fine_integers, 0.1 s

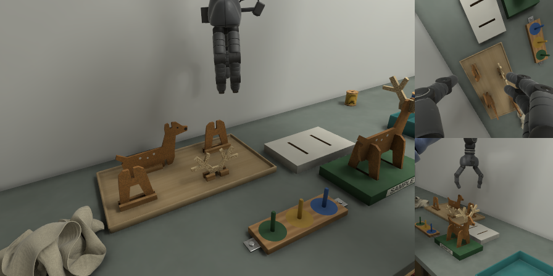R 763 -184 222, -2 1 -100, -65 76 2, 101, tips 0 -67 177, 15 56 178, -15 56 178. Base. Camera 358 310 392, 62 -63 -46, -74 -67 -7
76338,-18441,22182,10899,-29283,-318,10095,0,-6705,17675,1517,5640,17803,-1517,5640,17803,0,0,0

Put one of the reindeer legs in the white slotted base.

78895,-18347,19701,14412,-27780,-364,8204,0,-5805,17675,1517,4440,17803,-1517,4440,17803,2,3,1
